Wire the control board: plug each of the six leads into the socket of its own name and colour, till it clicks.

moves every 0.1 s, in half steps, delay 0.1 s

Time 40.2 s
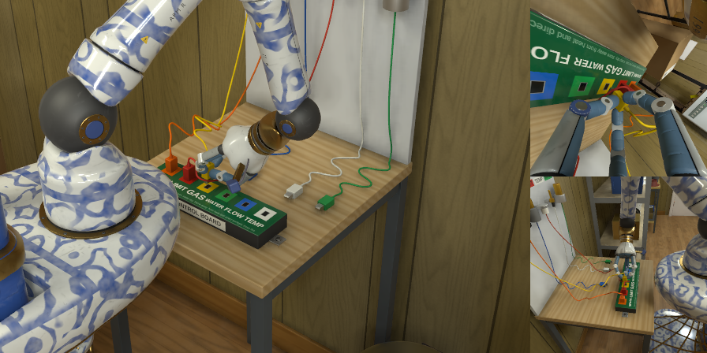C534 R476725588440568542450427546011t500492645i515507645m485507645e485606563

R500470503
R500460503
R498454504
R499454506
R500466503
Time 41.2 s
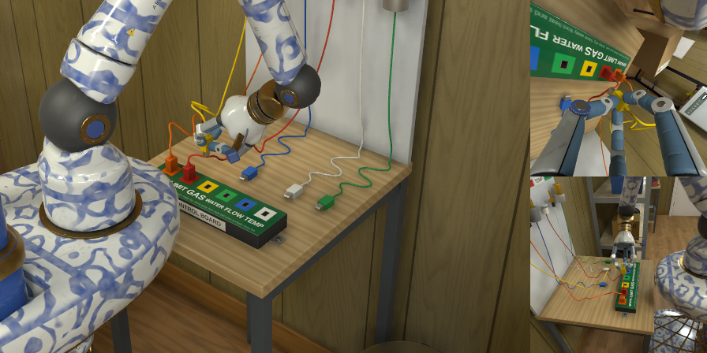C534 R476711589440568542450427546011t500492645i515507645m485507645e476597559

hold
hold
hold
hold
R503500493
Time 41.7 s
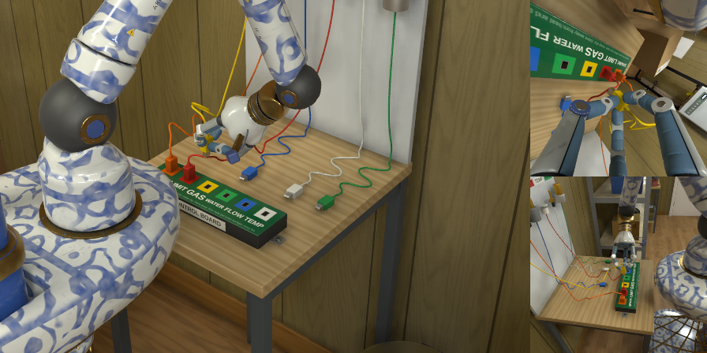C534 R476711589440568542450427546011t500492645i515507645m485507645e476597559

R504502485
R508504474
R512508469
R511518470
R506528478
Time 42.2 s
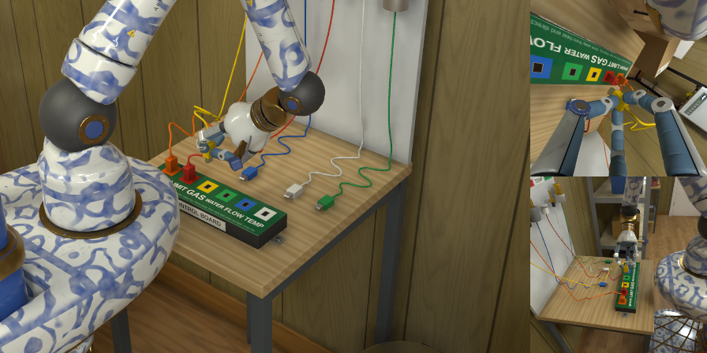C534 R478713584440568543450427546011t500492645i515507645m485507645e480598557

R503538488e528528514
R502544496
R500542503
R497532507
R495520514
